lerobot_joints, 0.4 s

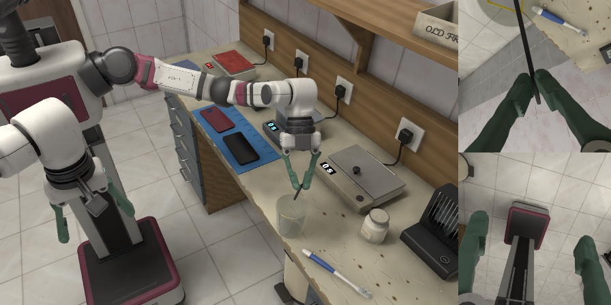R joints 103 0 20 -157 115 -152, 525 51 326, 0 0 -100, 0 -100 0, 100. L joints 36 63 77 74 -88 156, 544 484 211, 49 -24 -84, 44 90 0, 3. Torso joints 740. Camera 974 120 808, -68 30 -67, 44 89 -5
{"right_j1.pos": 103.0, "right_j2.pos": -0.5, "right_j3.pos": 19.7, "right_j4.pos": -157.5, "right_j5.pos": 115.0, "right_j6.pos": -151.7, "right_grip.pos": 100, "left_j1.pos": 35.8, "left_j2.pos": 62.6, "left_j3.pos": 77.1, "left_j4.pos": 73.9, "left_j5.pos": -87.9, "left_j6.pos": 155.8, "left_grip.pos": 3, "t1.pos": 740.4}

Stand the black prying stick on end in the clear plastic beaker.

{"right_j1.pos": 102.7, "right_j2.pos": -0.5, "right_j3.pos": 20.3, "right_j4.pos": -157.5, "right_j5.pos": 115.3, "right_j6.pos": -151.6, "right_grip.pos": 100, "left_j1.pos": 30.7, "left_j2.pos": 57.5, "left_j3.pos": 74.6, "left_j4.pos": 70.2, "left_j5.pos": -81.5, "left_j6.pos": 151.3, "left_grip.pos": 0, "t1.pos": 740.5}
